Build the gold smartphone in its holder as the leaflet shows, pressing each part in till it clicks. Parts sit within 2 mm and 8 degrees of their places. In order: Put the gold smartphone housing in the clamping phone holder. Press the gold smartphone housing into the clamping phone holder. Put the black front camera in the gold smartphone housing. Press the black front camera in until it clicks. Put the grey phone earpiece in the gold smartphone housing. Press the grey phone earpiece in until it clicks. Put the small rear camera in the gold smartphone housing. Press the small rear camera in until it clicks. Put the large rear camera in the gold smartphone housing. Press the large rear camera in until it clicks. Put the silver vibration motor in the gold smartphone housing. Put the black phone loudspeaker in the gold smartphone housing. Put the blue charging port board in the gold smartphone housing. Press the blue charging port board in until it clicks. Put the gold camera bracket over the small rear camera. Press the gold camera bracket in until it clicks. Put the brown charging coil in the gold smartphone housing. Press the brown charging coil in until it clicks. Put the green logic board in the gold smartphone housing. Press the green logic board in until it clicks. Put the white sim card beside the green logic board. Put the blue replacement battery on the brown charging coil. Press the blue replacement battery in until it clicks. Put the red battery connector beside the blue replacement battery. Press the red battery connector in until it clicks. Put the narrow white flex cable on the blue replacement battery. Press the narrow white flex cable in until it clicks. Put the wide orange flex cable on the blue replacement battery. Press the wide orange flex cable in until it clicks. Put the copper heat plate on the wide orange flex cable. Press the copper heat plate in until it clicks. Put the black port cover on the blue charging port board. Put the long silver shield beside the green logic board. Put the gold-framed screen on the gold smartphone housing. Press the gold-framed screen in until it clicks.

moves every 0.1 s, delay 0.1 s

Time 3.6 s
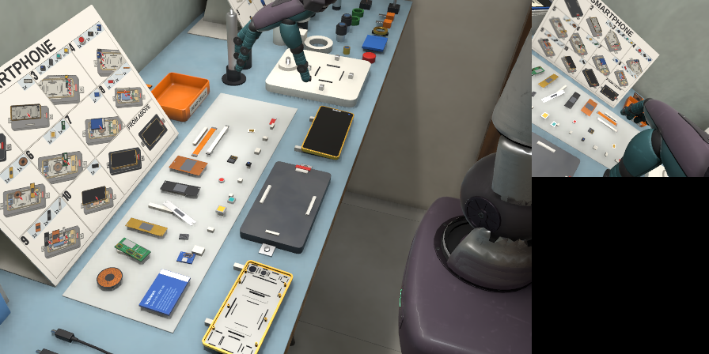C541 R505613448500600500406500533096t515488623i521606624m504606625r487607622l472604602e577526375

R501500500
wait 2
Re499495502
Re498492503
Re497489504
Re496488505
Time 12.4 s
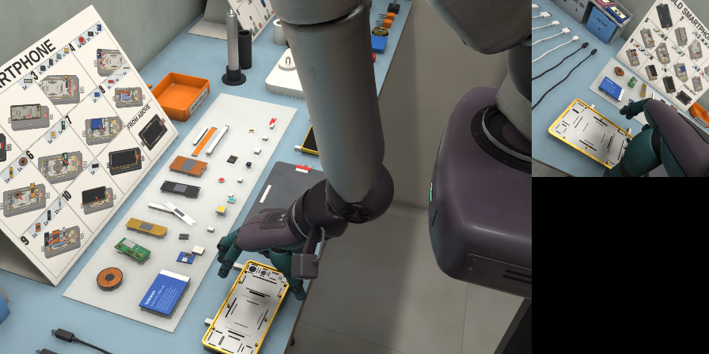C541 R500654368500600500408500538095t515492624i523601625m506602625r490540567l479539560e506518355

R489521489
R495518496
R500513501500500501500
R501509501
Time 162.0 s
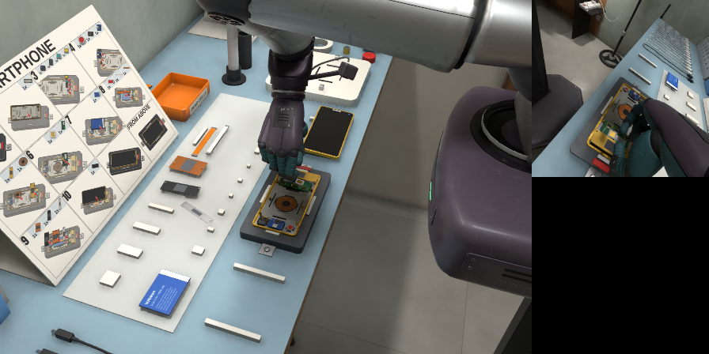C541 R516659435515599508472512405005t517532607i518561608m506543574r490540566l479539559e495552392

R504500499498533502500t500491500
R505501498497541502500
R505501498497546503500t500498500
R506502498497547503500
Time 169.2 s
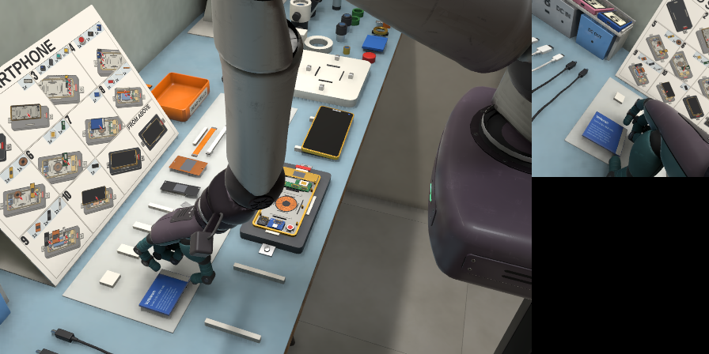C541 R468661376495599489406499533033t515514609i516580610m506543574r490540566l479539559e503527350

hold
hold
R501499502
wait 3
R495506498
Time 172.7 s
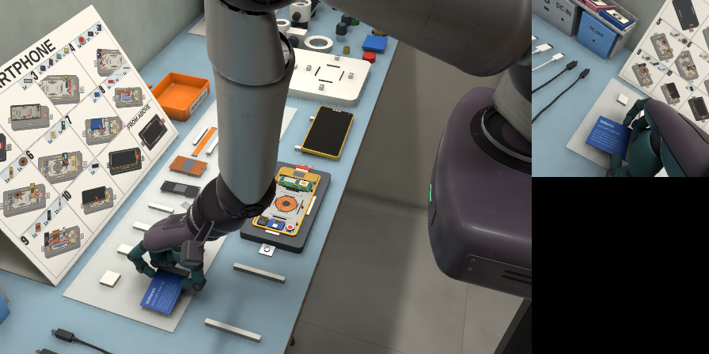C541 R466662376495599489406499533028t516518607i516577608m506545563r490542556l478542551e502527352

R536485536496500501500
R544492543495500501500
R546497545494500502500
R547499546494500502500e493511558
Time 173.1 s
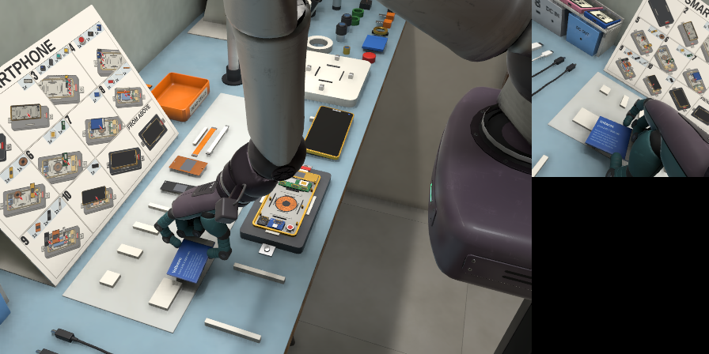C541 R481657391493598483406499533028t516518607i516577608m506545563r490542556l478542551e501524368

R547500545494500502500e495515556
R548500545495500502500e498517557
R547500545495500502500e502519559
R547503546495499502500e505522560
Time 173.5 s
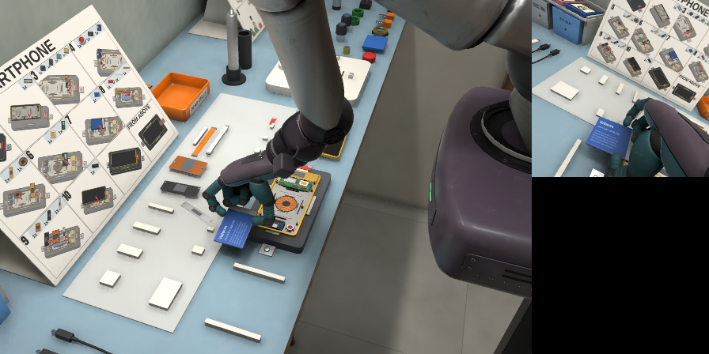C541 R498657407491597477406499534028t516518607i516577608m506545563r490542556l478542551e500530389

R545507544495499502500e508526559
R536511535496500501500e508528547
R525513524497500501500
R513514512
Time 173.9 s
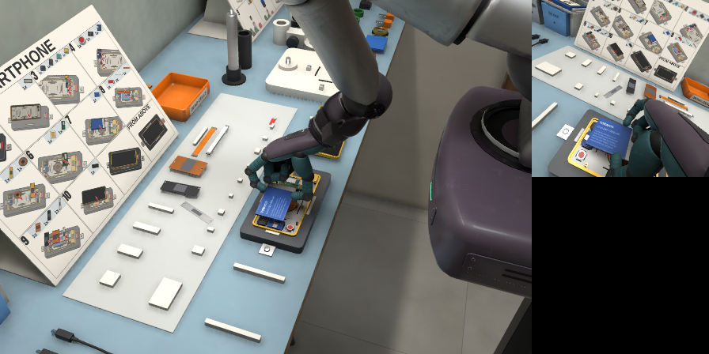C541 R511660421489595472406499533028t516518607i516577608m506545563r490542556l478542551e502539407

R506512505499500500500
hold
hold
R501500500
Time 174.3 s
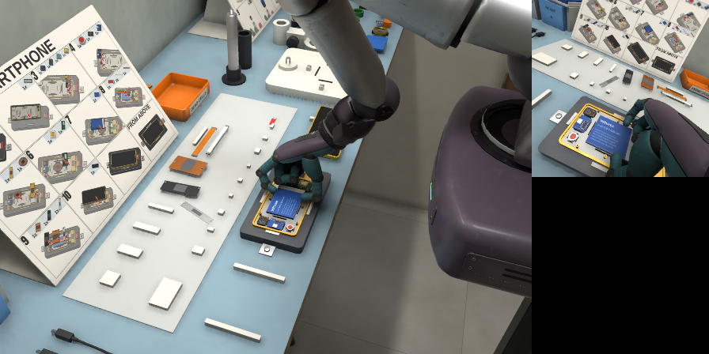C541 R512664422489595471406499533028t516518607i516577608m506545563r490542556l478542551e502543409

hold
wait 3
R500500500
hold
hold
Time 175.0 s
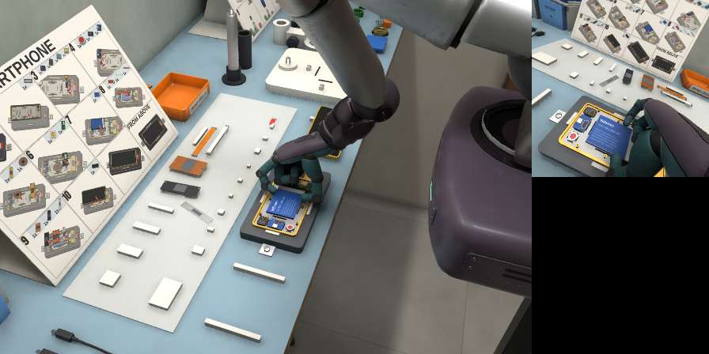C541 R512664422489595471406499533028t516518607i516577608m506545563r490542556l478542551e502543409

R501500499
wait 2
Rt500503499i500497499
Rt500499500i500499500
Rt500498501i500502501
Rt500497501i500503502
hold
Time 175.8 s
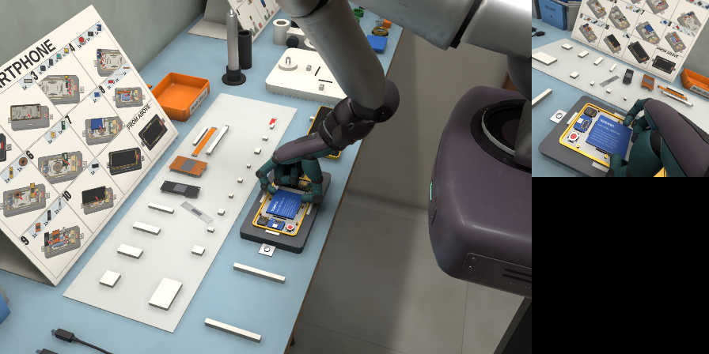C541 R512664422489595471406499533031t516516608i516579609m506545563r490542556l478542551e502543409

hold
R501497500t499498501
R501494500
R504492497503500498500m500499505r500500503l501498502
R511495492507500495500m500498507r500499504l500499503
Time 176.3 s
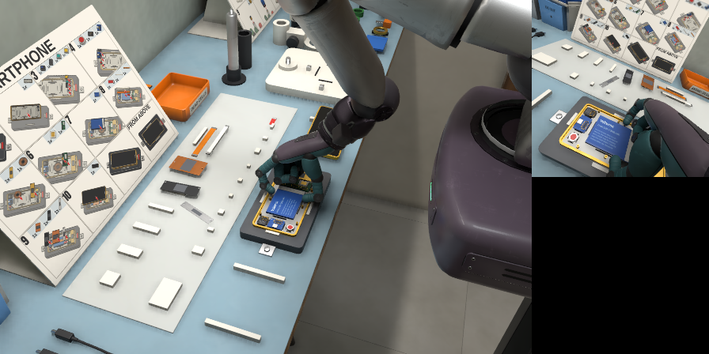C541 R512663422489595471406500533033t515514608i516580610m506545563r490542556l478542551e502541408

R517497488510499492500m500498507r500498507l500498506
R520500486512499490500m500500506r500500504
R516500488510499492500r500500504l500500502
R510500493m500501503l501500502
